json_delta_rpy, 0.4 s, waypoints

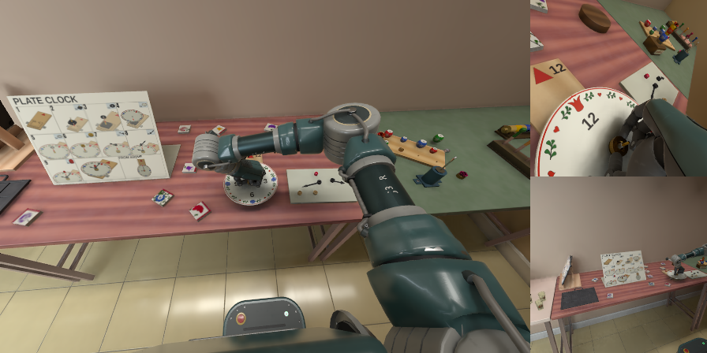R 499 13 36, 0 1 -100, 27 -96 -1, 10, tips 18 29 106, 18 64 108, 6 44 68, -9 40 60, -21 40 54. Base. Head -5 52. Camera 129 -7 539, 62 -5 -79, -8 -100 0

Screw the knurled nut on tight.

{"arm": {"position": {"x": 0.3, "y": 3.4, "z": -0.6}, "rotation": {"roll": -0.1, "pitch": 0.3, "yaw": -56.9}, "grip": 0.00, "thumb": {"thumb_x": 0.0, "thumb_y": 6.2, "thumb_z": -3.2}, "index": {"index_x": 1.1, "index_y": -8.4, "index_z": -3.4}, "middle": {"middle_x": 0.0, "middle_y": 0.0, "middle_z": -4.4}, "ring": {"ring_x": 0.0, "ring_y": 1.0, "ring_z": -3.0}, "little": {"little_x": -0.4, "little_y": 0.8, "little_z": -3.0}}, "base": {"forward": 0.0, "left": 0.1, "turn_left": 0.0}}
